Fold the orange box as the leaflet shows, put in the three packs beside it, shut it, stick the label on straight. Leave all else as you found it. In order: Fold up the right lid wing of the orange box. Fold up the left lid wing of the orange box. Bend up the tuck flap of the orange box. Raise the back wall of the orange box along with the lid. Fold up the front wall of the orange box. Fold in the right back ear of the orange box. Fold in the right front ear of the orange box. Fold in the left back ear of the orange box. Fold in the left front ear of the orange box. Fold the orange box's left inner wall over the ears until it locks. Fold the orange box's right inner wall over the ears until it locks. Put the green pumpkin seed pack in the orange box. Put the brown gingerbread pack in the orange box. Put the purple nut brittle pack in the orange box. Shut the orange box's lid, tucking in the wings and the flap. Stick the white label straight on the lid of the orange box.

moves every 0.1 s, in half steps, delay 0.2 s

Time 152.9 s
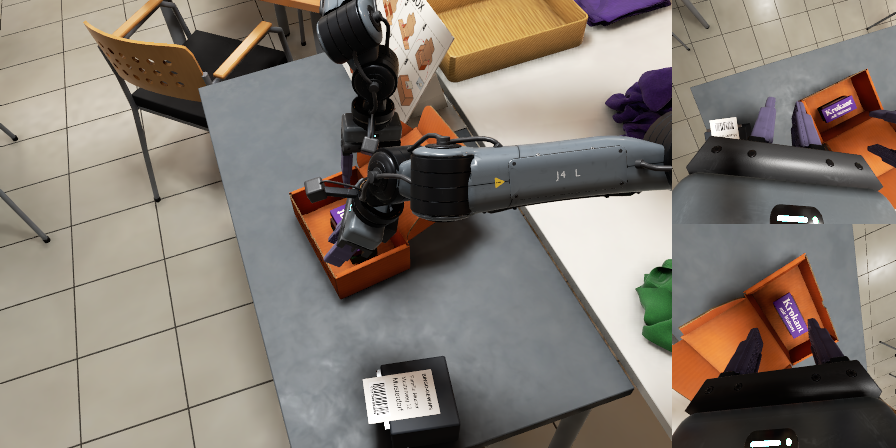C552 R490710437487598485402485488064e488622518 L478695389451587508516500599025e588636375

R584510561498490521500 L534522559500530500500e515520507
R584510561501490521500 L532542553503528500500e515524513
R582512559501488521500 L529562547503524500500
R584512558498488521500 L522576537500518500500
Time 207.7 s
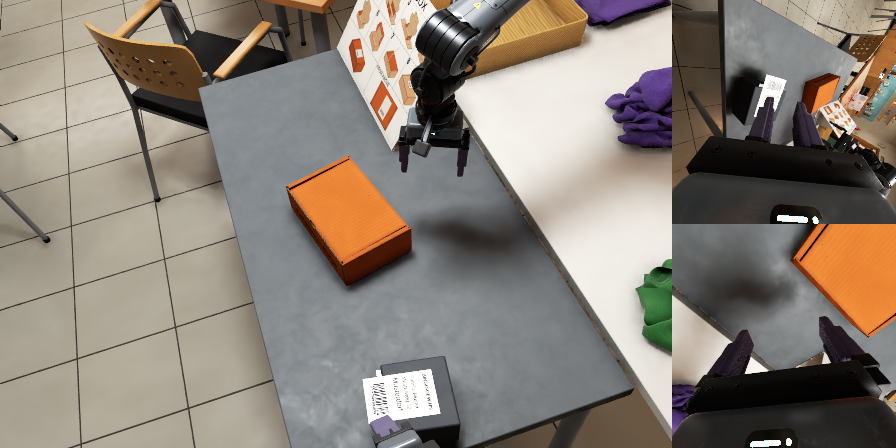C552 R520723453497600501401497515093e581627488 L495713324473570566474429565029e584673260

R500536500e500538500 L500536500e500538500
R500536500e500538500 L500536500e500538500
R500534500e501536501 L500534500e500536500
R500526500e501530501 L500526500e499532499
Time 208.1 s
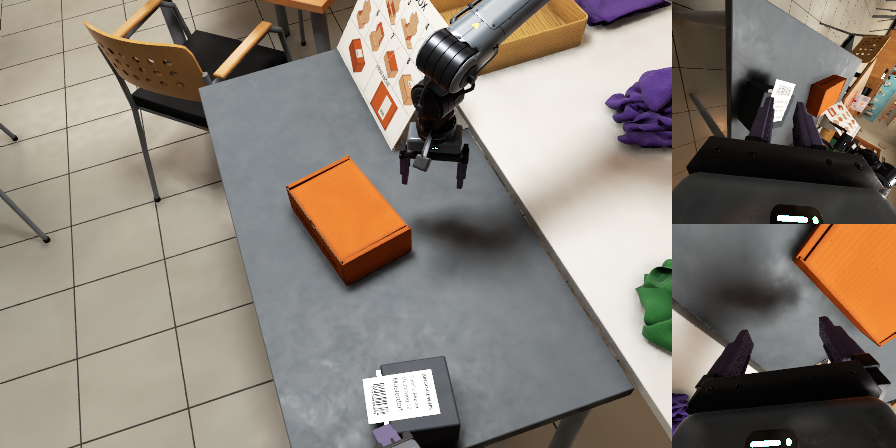C552 R520731453497600501401497515093e581636488 L495721324473570566474429565029e584682260

R500516500e503520500 L500516500e499524499
hold
hold
R500502500
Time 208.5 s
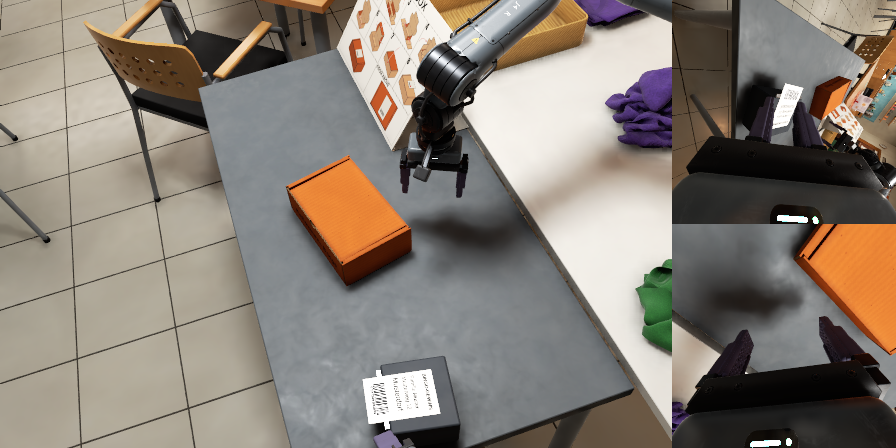C552 R520737453497600501401497515093e581642488 L495727324473570566474429565029e583689260

L500504500
hold
hold
L497510506513500504500e514506492
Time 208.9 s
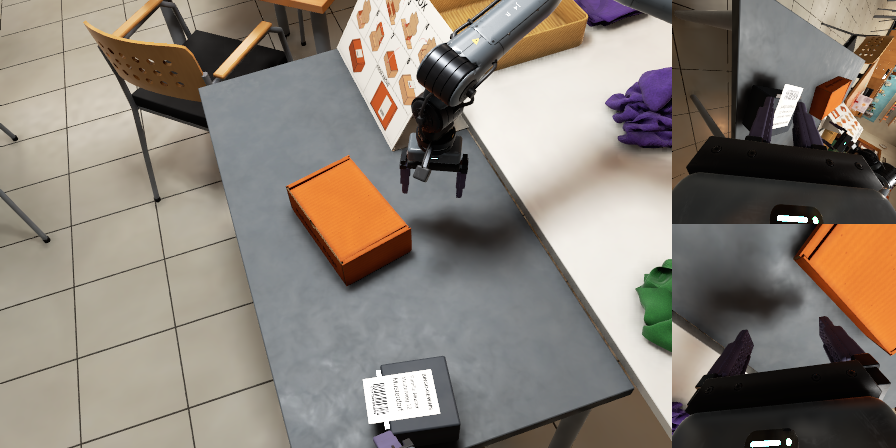C552 R520737453497600501401497515093e581642488 L495727324473570566474429565029e583689260

L493522513527500510500e529518486
L494530514534500515500e533532491
L494530514537500515500
L491528514537500515500
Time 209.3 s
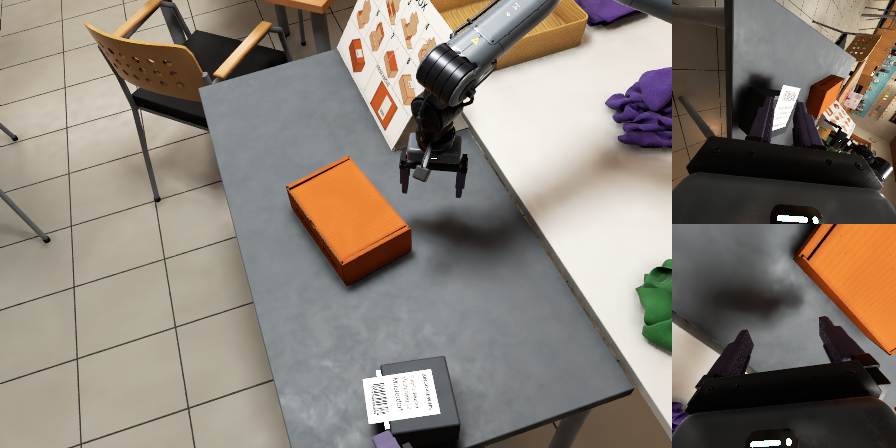C552 R520737453497600501401497515093e581642488 L494730325470563572476422558029e586691259

L491528514534500515500
L493528513534500515500
L494528514537500515500
L491528520535498513500
